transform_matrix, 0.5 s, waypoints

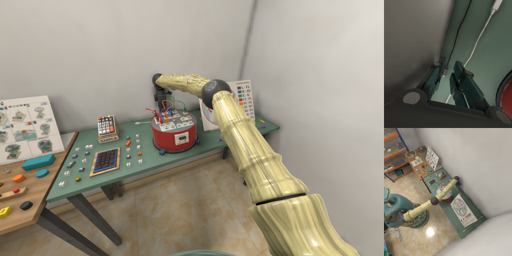R 1048 -90 60, 14 0 -99, -98 -11 -14, 21. Base. Head -18 34. Camera 135 -28 496, 79 -26 -56, -31 -95 0
matrix: 0.106 -0.984 0.145 1.048 -0.994 -0.107 0.001 -0.090 0.014 -0.144 -0.989 0.060; gripper: 0.021
base: 0.000 0.000 0.000
head: -0.313 0.593

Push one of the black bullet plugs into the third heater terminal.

matrix: 0.088 -0.984 0.156 1.049 -0.996 -0.085 0.029 -0.091 -0.015 -0.157 -0.987 0.039
